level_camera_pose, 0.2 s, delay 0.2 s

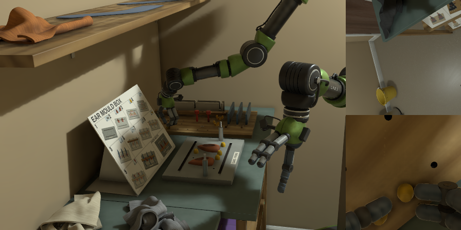R -56 657 1842, 0 100 0, 58 0 -81, 22, tips 0 -20 130, 12 19 131, -12 19 131. L 203 456 908, -52 69 -50, 49 72 48, 126, tips 0 75 145, 12 -74 147, -12 -74 147. Base. Camera 690, -2 31 95, 100 5 0
R486664711500600500558500419022t500500500i500500500m500500500 L551614477448569450549572548126t500500500i500500500m500500500 B500500500

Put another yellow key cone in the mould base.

R486667710
